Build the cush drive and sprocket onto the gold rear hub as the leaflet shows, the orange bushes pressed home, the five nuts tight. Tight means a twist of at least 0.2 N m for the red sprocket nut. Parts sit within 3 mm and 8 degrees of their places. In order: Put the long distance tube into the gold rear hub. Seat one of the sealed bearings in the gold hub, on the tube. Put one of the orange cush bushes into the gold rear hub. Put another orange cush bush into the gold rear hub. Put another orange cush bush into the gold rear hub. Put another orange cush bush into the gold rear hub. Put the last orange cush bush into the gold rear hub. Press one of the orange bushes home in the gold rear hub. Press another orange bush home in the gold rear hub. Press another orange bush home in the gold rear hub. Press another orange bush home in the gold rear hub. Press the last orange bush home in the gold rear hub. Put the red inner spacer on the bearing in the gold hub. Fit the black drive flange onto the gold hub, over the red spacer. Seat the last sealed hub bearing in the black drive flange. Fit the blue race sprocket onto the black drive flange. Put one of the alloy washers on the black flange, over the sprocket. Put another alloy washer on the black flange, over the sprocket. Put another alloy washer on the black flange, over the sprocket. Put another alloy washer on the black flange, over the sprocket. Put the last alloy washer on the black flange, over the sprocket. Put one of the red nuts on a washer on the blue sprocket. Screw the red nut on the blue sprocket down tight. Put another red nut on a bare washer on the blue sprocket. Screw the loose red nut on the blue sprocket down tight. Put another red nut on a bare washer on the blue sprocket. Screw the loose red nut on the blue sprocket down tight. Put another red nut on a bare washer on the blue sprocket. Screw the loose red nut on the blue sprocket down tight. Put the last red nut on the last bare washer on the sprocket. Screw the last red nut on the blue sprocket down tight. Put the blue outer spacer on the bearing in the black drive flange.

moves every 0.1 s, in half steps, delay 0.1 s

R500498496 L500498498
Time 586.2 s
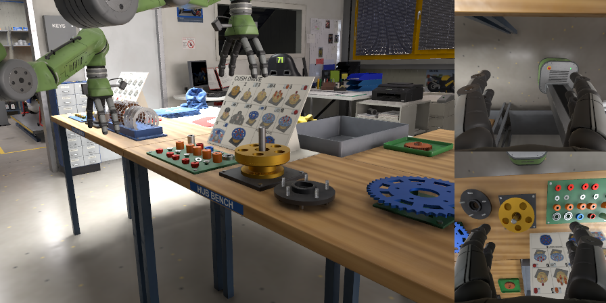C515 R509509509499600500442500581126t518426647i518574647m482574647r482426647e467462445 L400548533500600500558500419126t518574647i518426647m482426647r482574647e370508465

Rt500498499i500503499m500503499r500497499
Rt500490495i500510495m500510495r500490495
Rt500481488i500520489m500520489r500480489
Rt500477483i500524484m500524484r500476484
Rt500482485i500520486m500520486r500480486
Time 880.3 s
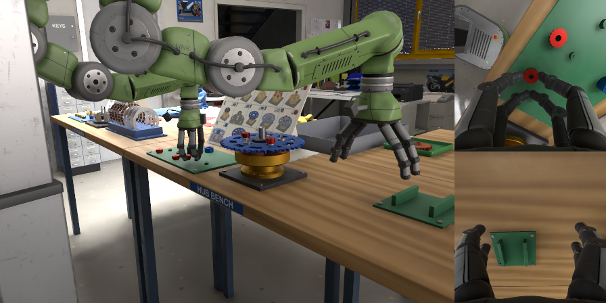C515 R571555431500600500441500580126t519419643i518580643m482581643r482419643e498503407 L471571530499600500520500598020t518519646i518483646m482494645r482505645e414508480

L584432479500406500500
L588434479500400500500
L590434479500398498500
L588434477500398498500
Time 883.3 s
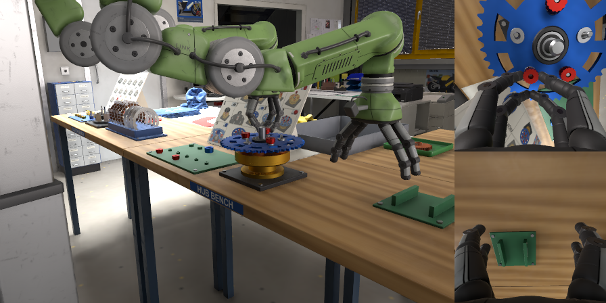C515 R571555431500600500441500580126t519419643i518580643m482581643r482419643e498503407 L524550517500600500404500471020t518518646i518483647m482494645r482505645e452481489

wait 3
Lt500492497i500513495m500511495r500489495
Lt500497499i500505498m500504498r500496498
Lt500501500i500499500m500499500r500501500
Lt500501500i500499500m500499500r500501500
Lt500502500i500499500m500498500r500502500
Lt500503500i500498500m500498500r500502500
Lt500505500i500495500m500493500r500507500
Lm500487500r500513500
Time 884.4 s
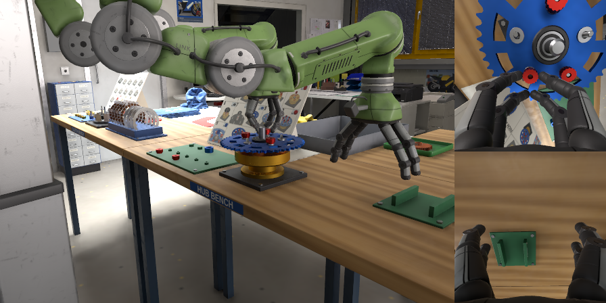C515 R571555431500600500441500580126t519419643i518580643m482581643r482419643e498503407 L524551517500600500404500471026t518522646i518479647m482491646r482508646e452481489

Lt500501500i500498500m500488501
Lt500498500i500501500r500509501
L498498498
L500498490m500498500
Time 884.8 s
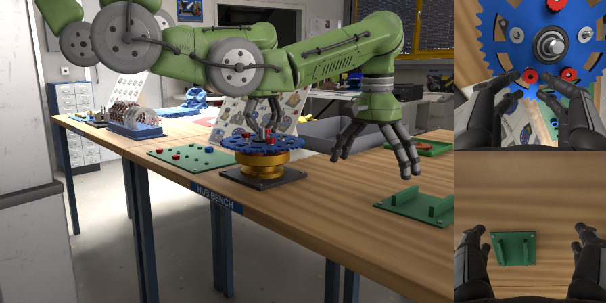C515 R571555431500600500441500580126t519419643i518580643m482581643r482419643e498503407 L524550517500600500404500471030t518523646i518477647m482480647r482520646e452481489

L502498480
L502498478
L502498482t500498500i500503500m500503500r500497500
Lt500496500i500506500m500505500r500495500
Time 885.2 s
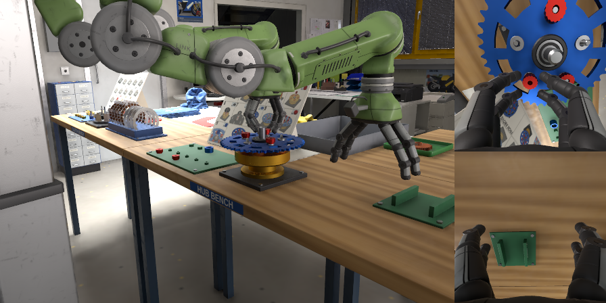C515 R571555431500600500441500580126t519419643i518580643m482581643r482419643e498503407 L525550514500600500404500471029t518522646i518478647m482478646r482521647e452481487

Lt500496500r500495500
Lt500496500i500506500m500505500r500495500
Lt500496500i500506500m500505500r500495500
Lt500496500i500506500m500505500r500495500
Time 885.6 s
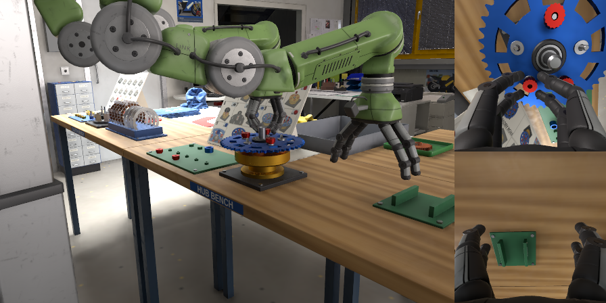C515 R571555431500600500441500580126t519419643i518580643m482581643r482419643e498503407 L525550513500600500404500471017t518517646i518484647m482484646r482516647e453481487

Lt500496500i500506500m500505500r500494500
Lt500496500i500506500m500505500r500494500
Lt500496500i500506500m500505500r500494500
Lt500496500i500506499m500505500r500494499
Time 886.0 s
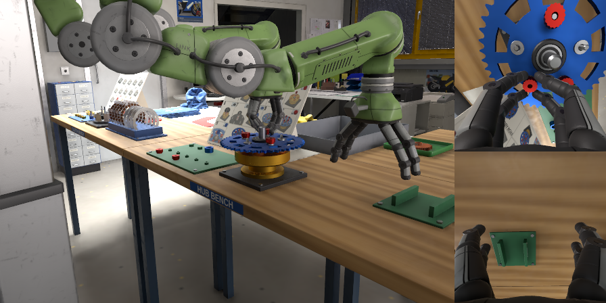C515 R571555431500600500441500580126t519419643i518580643m482581643r482419643e498503407 L525550513500600500404500471006t518512646i518490647m482489647r482510647e453481487

Lt500496500i500505499m500505500r500495500
Lt500496500m500505500r500497500
Lt500495500
Lt500497500i500502499m500502499
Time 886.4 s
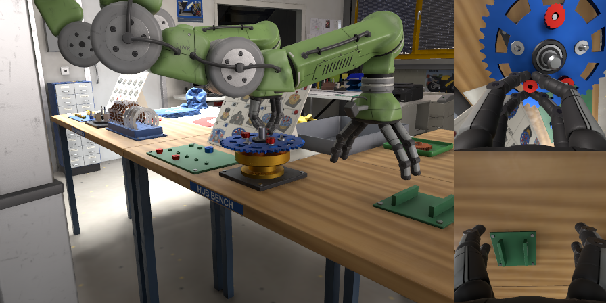C515 R571555431500600500441500581126t519419643i518580643m482581643r482419643e498503407 L525550513500600500404500471000t518507647i518493647m482493648r482507648e453481487

Lt500494497i500512495m500512495r500488495
Lt500487493i500522489m500521489r500479489
L496500500500508500500t500483490i500528484m500527484r500473484
L496498500500546500500i500526485
L496498500500586500500t500484492m500526485
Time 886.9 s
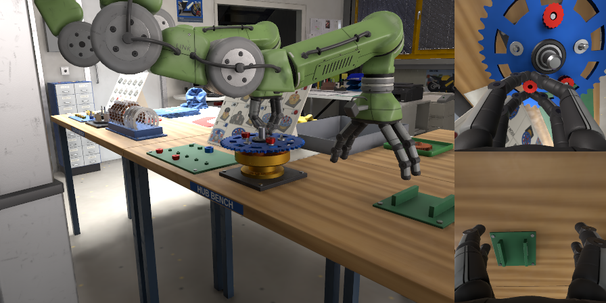C515 R572555431500600500441500581126t519419643i518580643m482581643r482419643e498503407 L525550513500600500401500485000t519505646i518495647m482495647r482505647e453482487

L496498500500604500500t500486493i500523487m500523487r500477487
L496498500500608500500t500485492i500525485m500525485r500474485
L496498500500608500500
L496498500500608500500
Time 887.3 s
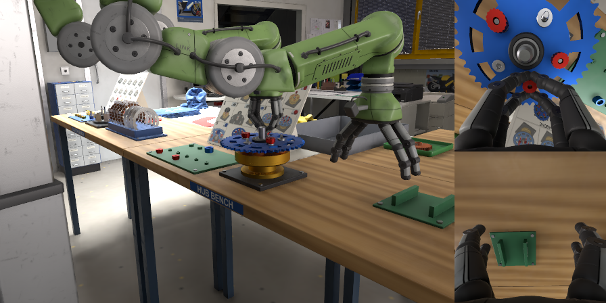C515 R571555431500600500441500580126t519419643i518580643m482581643r482419643e498503407 L525550513500600500420500560000t519505646i518495647m482495647r482505647e453485487

L496498500500608500500
L496498500500610500500
L496498500500610500500
L496498498500608500500
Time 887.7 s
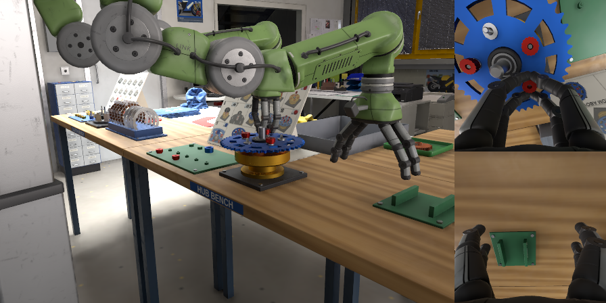C515 R571555431500600500441500580126t519419643i518580643m482581643r482419643e498503407 L525550513499600500488500599000t519505646i518495647m482495647r482505647e453489487

L496498498500608500500
L496498498500608500500
L496498500500610500500
L496498500500608500500
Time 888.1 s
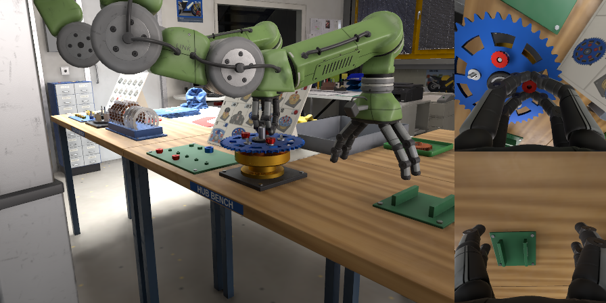C515 R571555431500600500441500581126t519419643i518580643m482581643r482419643e498503407 L526551513499600500564500577000t519505646i518495647m482495647r482505647e453492486

L494498500500608500500
L494498500500608500500
L494498502500610500500
L496498502500602500500i500525486m500525486r500475485
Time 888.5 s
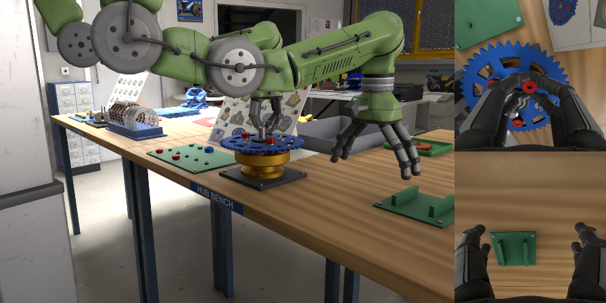C515 R572555431500600500441500581126t519419643i518580643m482581643r482419643e498503407 L525551513500600501600500507000t519505646i518495647m482495646r482505647e453495486

L496498502500564500500t500490494i500518490m500518490r500482489
L496498502500522500500t500500499i500503497m500503497r500496497
Lt500507501i500493500m500493500r500506500
Li500492500m500492500r500507500
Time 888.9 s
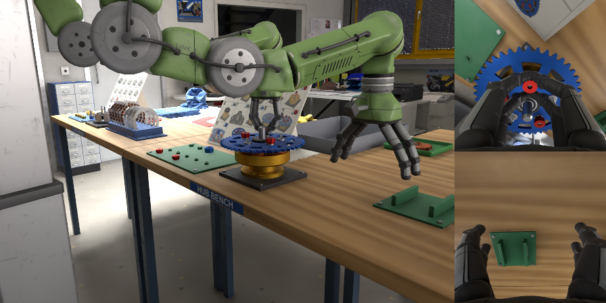C515 R571555431500600500441500580126t519419643i518580643m482581643r482419643e498503407 L525551513499600501598501478000t519508646i518494646m482494646r482507646e453497486

Lt500505501i500493501
Lm500496500r500505500
hold
Lr500501500
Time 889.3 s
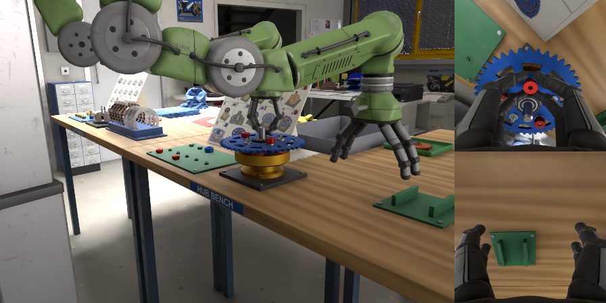C515 R571555431500600500441500580126t519419643i518580643m482581643r482419643e498503407 L525551513500600501598501479009t519513647i518488647m482487646r482514647e453496487

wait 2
Lr500499500
hold
L496498500500492498500
L496498500500450498500
L498498500500406500500
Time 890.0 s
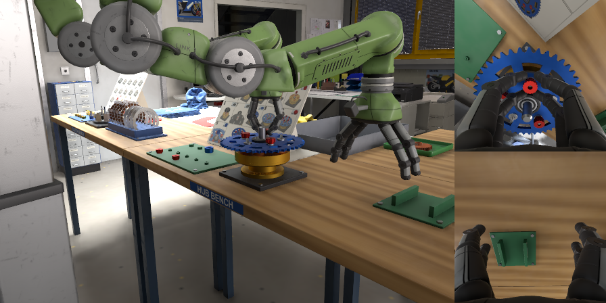C515 R571555431500600500441500580126t519419643i518580643m482581643r482419643e498503407 L525551513500600501599500485009t519513647i518488647m482487646r482513647e453496486

L496500500500384500500
L496498498500380500500
L496498500500380500500
L498498500500380500500
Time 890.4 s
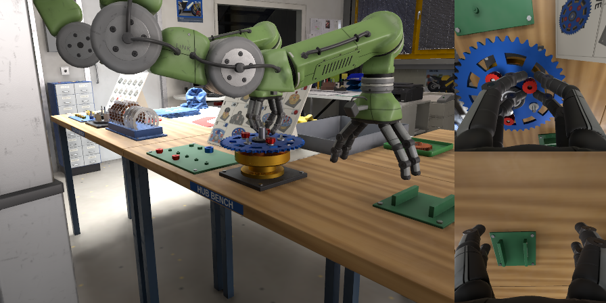C515 R571555431500600500441500580126t519419643i518580643m482581643r482419643e498503407 L525550513500600501576500565009t519513647i518488647m482487646r482513647e453492486

L498500498500380500500m500500501
L496498500500380500500
L496498500500380500500
L496498500500380500500
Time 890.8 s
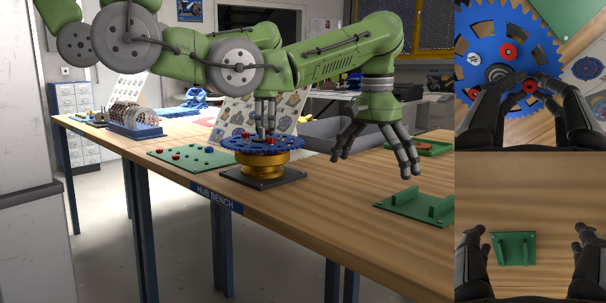C515 R571555431500600500441500580126t519419643i518580643m482581643r482419643e498503407 L525551513499600500497500600009t519513647i518488647m482487647r482513647e453487487

L496498500500380500500
L498498500500380498500
L498498500500380498500
L496498500500380500500
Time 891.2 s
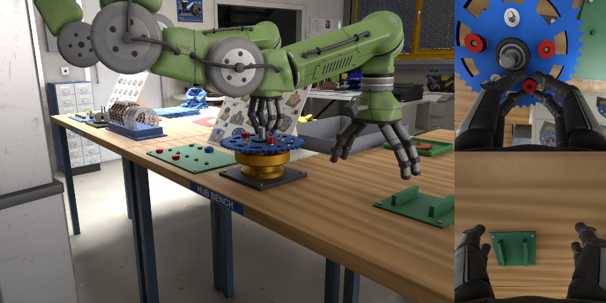C515 R571555431500600500441500580126t519419643i518580643m482581643r482419643e498503407 L525551513500600500420500560009t519513647i518488647m482487647r482513647e453483487

L496498500500380500500
L496498500500380500500
L496498500500380500500
L498498500500380500500
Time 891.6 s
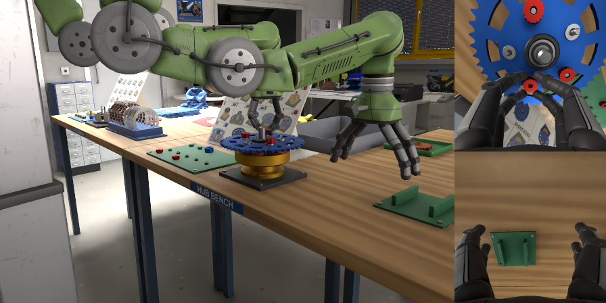C515 R571555431500600500441500580126t519419643i518580643m482581643r482419643e498503407 L525551513500600500403500475009t519513647i518488647m482487647r482513647e453480487

L498498500500380500500
L496500498500380500500
L496500498500382498500
L496498500500380498500
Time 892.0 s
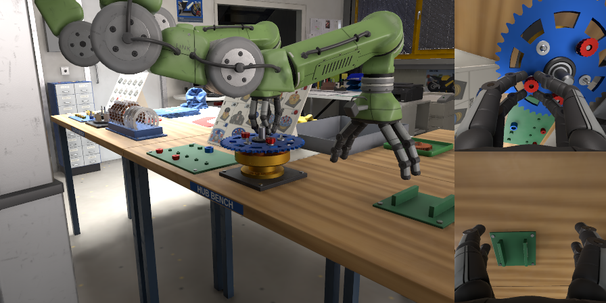C515 R571555431500600500441500580126t519419643i518580643m482581643r482419643e498503407 L525551513500600500459500409009t519513647i518488647m482487647r482513647e452480487

L496498500500380500500
L496498500500380500500t500497500i500503500m500503500r500497500
L498498500500380500500t500495500i500505500m500506500r500495500
L498498500500388500500t500495500i500505500r500495500
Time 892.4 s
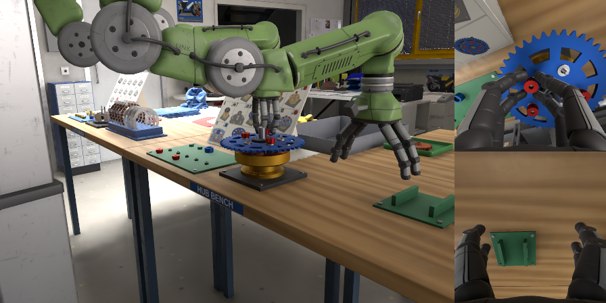C515 R571555431500600500441500580126t519419643i518580643m482581643r482419643e498503407 L525551513500600500546500411007t519512647i518488647m482488647r482512647e452480487

L498498498500430500500t500495500i500506500m500506500r500501500
L498498500500474500500t500498499i500503499m500504498r500497499
L498498500t500492497i500511495m500512495r500489496
Lt500487493i500518490m500519490r500481491
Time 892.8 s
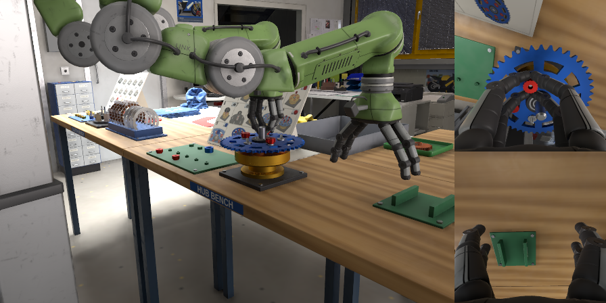C515 R571555431500600500441500580126t519419643i518580643m482581643r482419643e498503407 L525551513500600500579500438000t519507647i518493647m482493647r482509646e453480487

L498498500500510500500t500485493i500521489m500522489r500478489
L498498502500550500500t500485492i500522488m500523487r500478488
L498498502500594498500t500484491i500523487m500523486r500477487
L496498502500618498500
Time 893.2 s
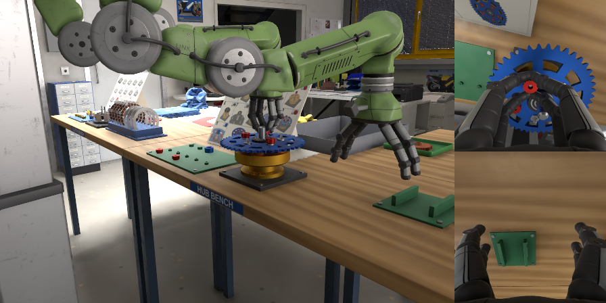C515 R571555431500600500441500580126t519419643i518580643m482581643r482419643e498503407 L525551513500600500561500421000t519505646i518495646m482495646r482506646e453482487

L496498502502622500500
L498498500500622500500t499485492
L498498498500620500500m500522487
L496498500500620500500
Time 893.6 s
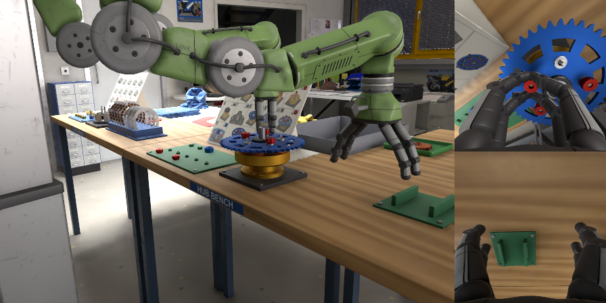C515 R571555431500600500441500580126t519419643i518580643m482581643r482419643e498503407 L525551513500600500476500403000t519505646i518495646m482496646r482506646e452486486

L496498500500622500500
L496498500500620500500
L496498500500620500500
L496498500500620500500
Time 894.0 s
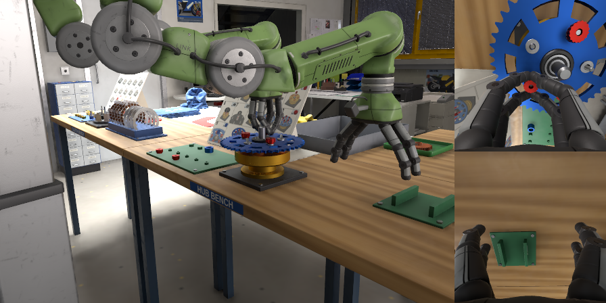C515 R572555431500600500441500581126t519419643i518580643m482581643r482419643e498503407 L526551513500600500409500458000t519505646i518494646m482496646r482506646e452489486

L496498500500622500500
L494498502500620500500
L496498502500620500500
L496498502500620500500
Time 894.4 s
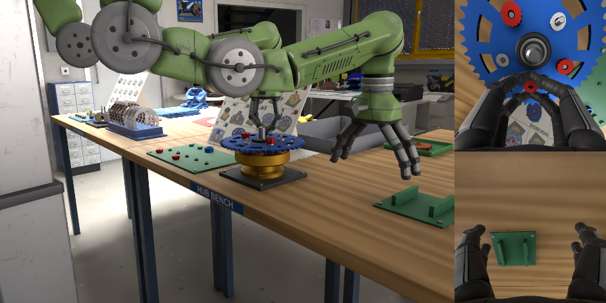C515 R571555431500600500441500581126t519419643i518580643m482581643r482419643e498503407 L525551513500600500411500545000t519505646i518494646m482496646r482506646e453492487

L496498502500618500500
L496498502500620500500
L498498500500620500500
L498500500500620500500
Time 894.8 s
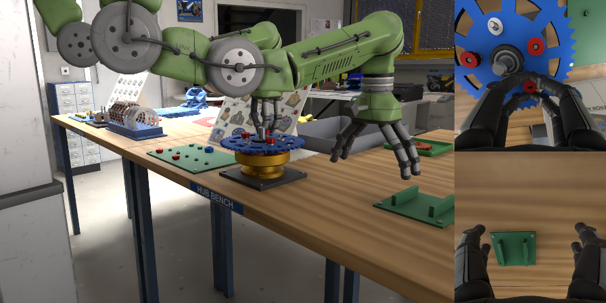C515 R571555431500600500441500580126t519419643i518580643m482581643r482419643e498503407 L525551513500600500479500598000t519505646i518494646m482496646r482506646e453496487

L496498500500620500500
L496498500500620500500
L498500502500622500500
L496498500500622500500
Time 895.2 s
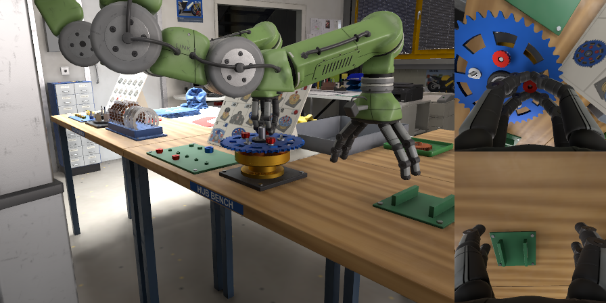C515 R571555431500600500441500580126t519419643i518580643m482581643r482419643e498503407 L525551513499600500563500577000t519505646i518494646m482496646r482506646e454498487

L496498500500620500500
L496500500500620498500
L496498500500612498500
L496498502500570500500t500490495i500516492m500515492r500484492
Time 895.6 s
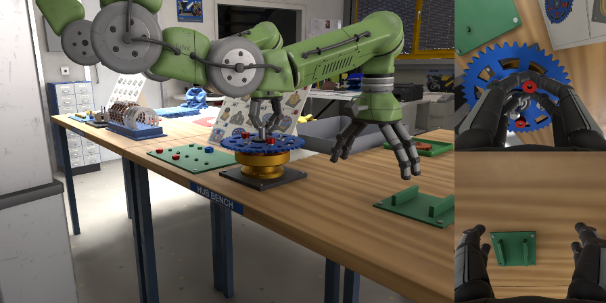C515 R571555431500600500441500580126t519419643i518580643m482581643r482419643e498503407 L525551513500600500600500499000t518505646i518495646m482496646r482506646e453502487

L496498502500526500500t500500499i500503498m500502498r500497498
Lt500507501i500494501m500493501r500506501
Lt500507501i500493501m500492501r500507501
hold
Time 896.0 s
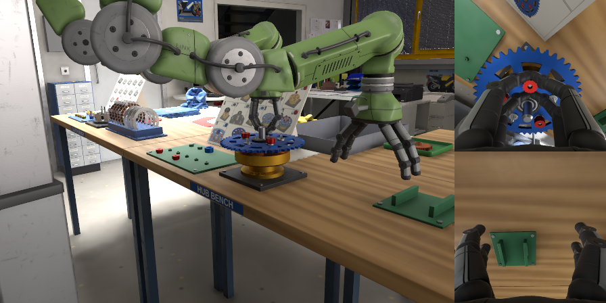C515 R571555431500600500441500580126t519419643i518580643m482581643r482419643e498503407 L525551513500600500598500478000t519509646i518492646m482492646r482508646e453502487

Lt500503500i500496500m500495500
Lm500498500
hold
hold
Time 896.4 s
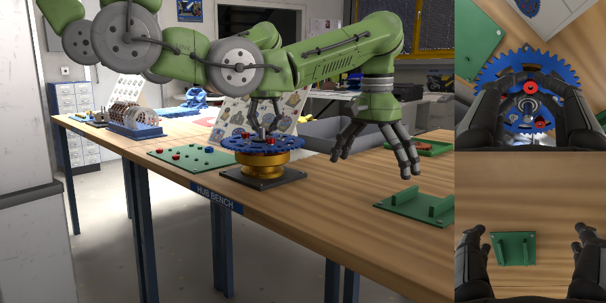C515 R571555431500600500441500580126t519419643i518580643m482581643r482419643e498503407 L525551513500600500598500479010t519513646i518487646m482487647r482513647e454502487

hold
hold
L496498500500450500500
L498498500500400500500
L498498498500382500500
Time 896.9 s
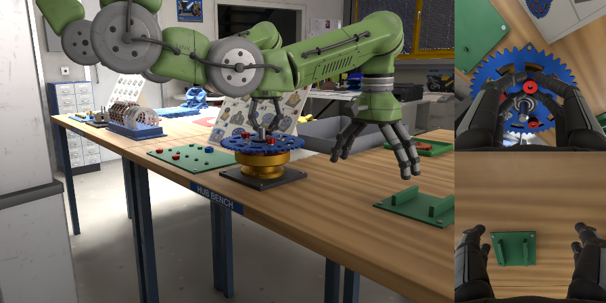C515 R571555431500600500441500580126t519419643i518580643m482581643r482419643e498503407 L525551513500600500599500514010t519513646i518487646m482487647r482513647e453500487

L496498498500380500500
L496498500500380500500
L498496500500380500500
L496498500500380500500
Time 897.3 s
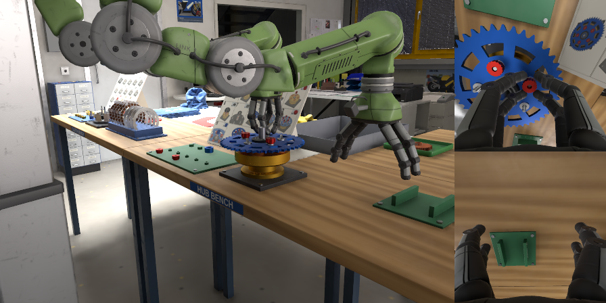C515 R571555431500600500441500580126t519419643i518580643m482581643r482419643e498503407 L525551513500600500551500586010t519513646i518487646m482487646r482513647e453496487

L496498500500380500500
L496500500500380500500
L498498500500380500500e502488502
L498498500500380500500
